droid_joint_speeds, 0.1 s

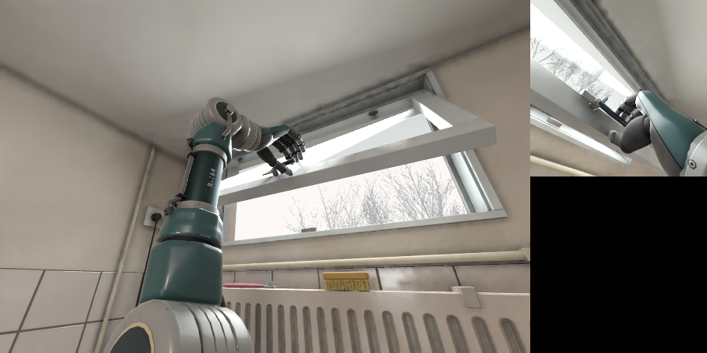R joints 139 8 4 35 -104 -72 5, 280 -482 2001, -24 -87 -43, -7 -43 90, 28, tips 15 28 124, 21 73 125, 5 70 124, -12 66 122, -28 71 110. Torso joints 913. Camera 90 -62 1746, 48 -76 44, -85 -53 0

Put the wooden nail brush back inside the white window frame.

[0.02, -0.08, -0.04, -0.03, -0.02, -0.09, 0.00, 0.52, -0.002, -0.011, -0.003, 0.007, -0.018, -0.003, -0.005, -0.011, 0.001, 0.000, 0.000, 0.000, 0.006, 0.036, -0.010, 0.000]
